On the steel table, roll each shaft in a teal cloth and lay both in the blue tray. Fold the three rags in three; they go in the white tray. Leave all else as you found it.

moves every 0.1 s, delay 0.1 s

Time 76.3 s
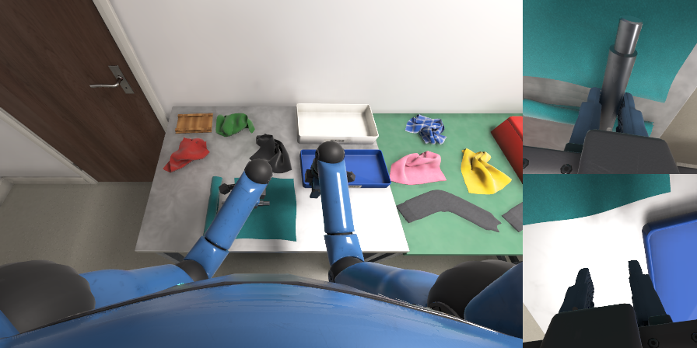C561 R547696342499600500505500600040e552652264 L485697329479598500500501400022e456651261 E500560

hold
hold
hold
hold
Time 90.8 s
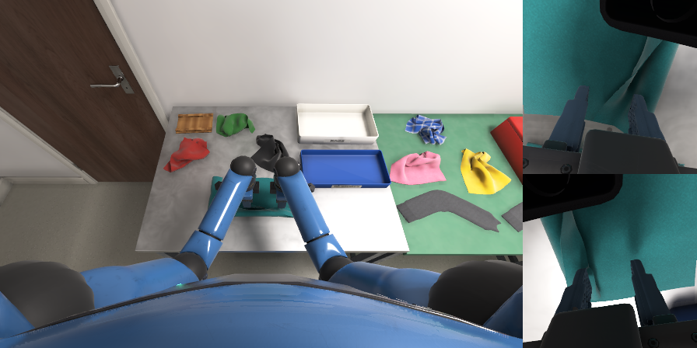C560 R518710339500600500502500600045e547651264 L486710340500600500498500400045e455651266 E500560

L500500500
hold
hold
R500499496501500500500 L501498496501500500500
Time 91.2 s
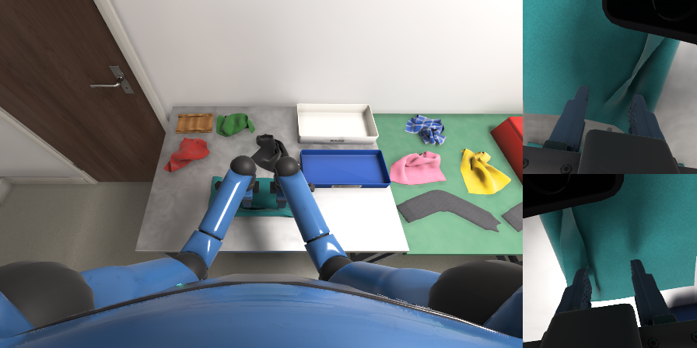C560 R518709339500600500502500600045e547651265 L486710340500600500498500400045e455651266 E500560

R499497492502500500504 L501497491502500500500
R498496488503500500500 L501496488503500500500
R498496487503500500500 L502496487504500500500
R498498487504500500500 L502497487504499500500
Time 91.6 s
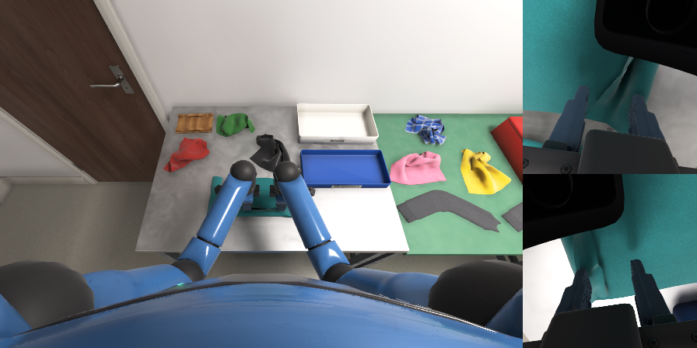C561 R518708335500600503501497600045e548652260 L486708336500600503498503400045e454652262 E500560

R497499487504500500504 L502499488504499500500
R497501487504500500497 L502501488505500500500
R497503488504500500500 L502503488505500500500
R498504489504500500500 L502504489504500500500
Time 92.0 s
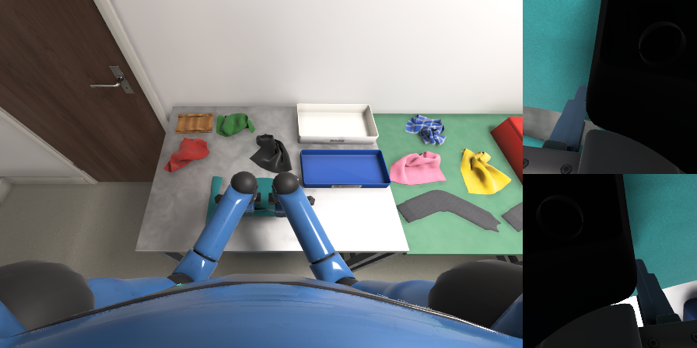C560 R517708330500600510502490600049e550653253 L487708330500599510499510401045e451653254 E500560

R499505492503500500507 L501505492503500500500
R499509495502500500500 L501508496
R499512498 L500512499
R500513500 L500513501
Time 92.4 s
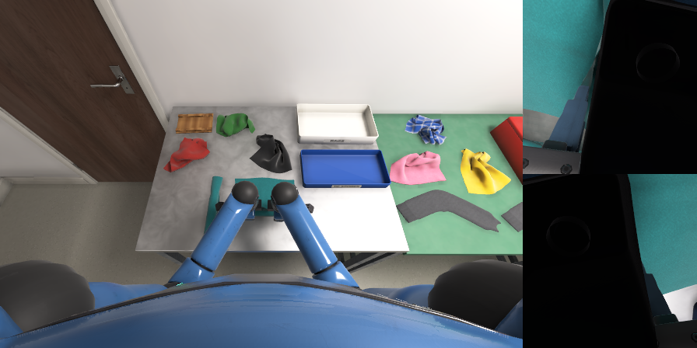C560 R516711327500599514502486599046e553654248 L488711328500599514499514401045e449654250 E500560

R500511501 L500512500
R500506501 L500507500
R500502500
hold
